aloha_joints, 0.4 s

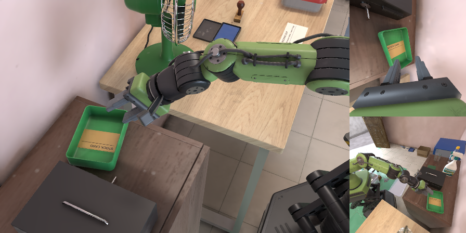R joints 14 63 -34 56 -21 12 117, 652 -311 141, 64 -37 -68, 59 -33 74, 40. Torso joints 175. Camera 716 239 806, -21 -58 -79, -94 34 0
[0.246, 1.102, -0.589, 0.981, -0.363, 0.218, 2.036, 0.43, 0.175]

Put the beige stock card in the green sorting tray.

[0.245, 1.083, -0.588, 0.987, -0.367, 0.234, 2.031, 0.43, 0.175]
